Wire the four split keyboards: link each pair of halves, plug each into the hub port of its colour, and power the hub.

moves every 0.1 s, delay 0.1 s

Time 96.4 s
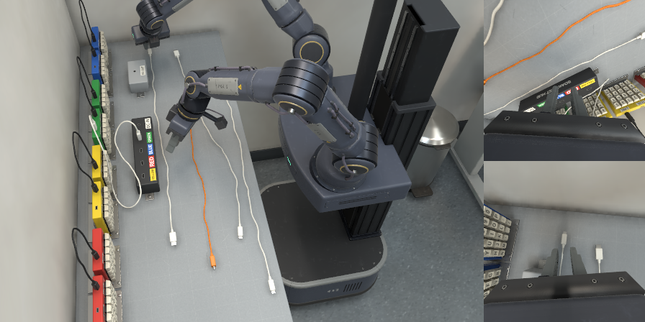C552 R426767578482587546593500537022e502677569 L454760460462592489464474410023e530668425

L511502465489519483500
L508502465489519483500
L507503464488519483500
L506504465488519483500e487511492
L503504464488519484500e486513492
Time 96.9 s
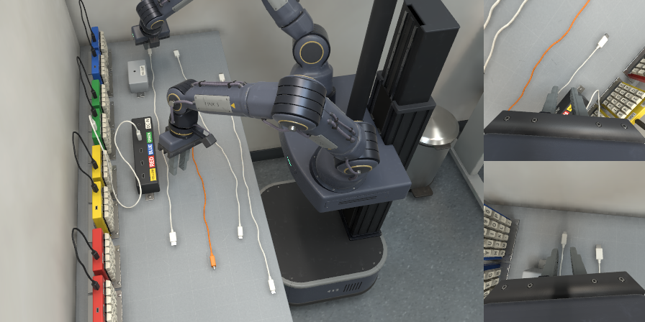C552 R426767578482587546593500537022e502677569 L459761441486597478429475435023e529671417

L501505462488519483500
L499506462488518484500
L496506462489518484500
L494506462489518484500
L493506468490515487500
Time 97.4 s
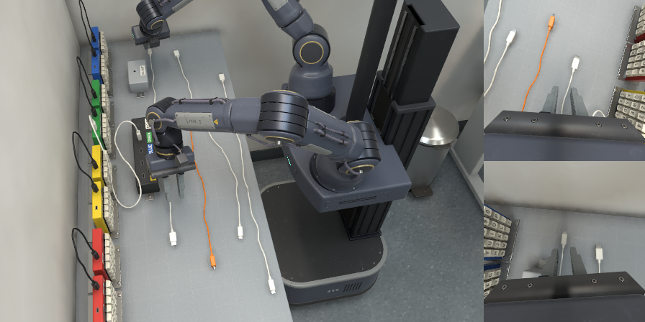C552 R426767578482587546593500537022e502677569 L458764421505592460406491467023e521678414

L494504476493511491500
L496502487496507495500
L499500494
hold
L501499500
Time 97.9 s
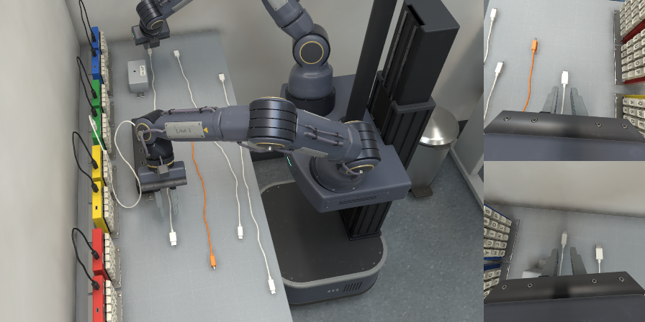C552 R426767578482587546593500537022e502677569 L455766412509587451402500482023e516682415

hold
hold
hold
L501500501
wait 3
R500504503504500502500 L501505496496500499500
R498511508508500504500 L502512492492500499500
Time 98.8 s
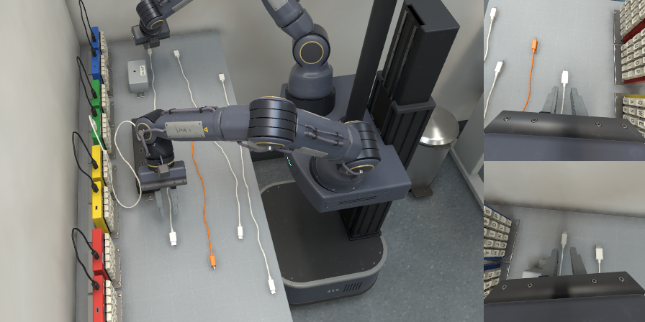C552 R426767578482587546593500537022e502677569 L455766413509587451402500482023e516682415

R495519513513501505500 L503520487487500498500
R495523516516501506500 L504523483484500497500
R495521514514500505500 L503523485486500497500
R497515511509500504500 L503517488491500499500
R499510507 L503511492496500500500
